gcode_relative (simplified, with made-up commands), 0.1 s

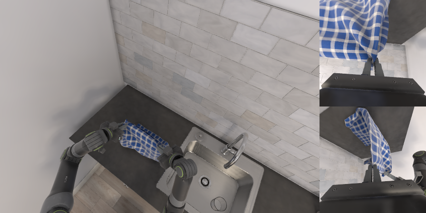R 577 100 466, 24 74 -63, -95 31 0, 2. L 569 331 467, 81 2 -59, -3 100 0, 9. Camera 313 -25 1267, 49 28 -83, 56 -83 6

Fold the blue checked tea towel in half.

T1 G91 G1 X-2.6 Y-0.1 Z-4.9 A-0.3 B0.2 C0.6 S0.0
T2 G91 G1 X-2.7 Y-0.1 Z-5.1 A0.0 B0.4 C0.0 S5.3
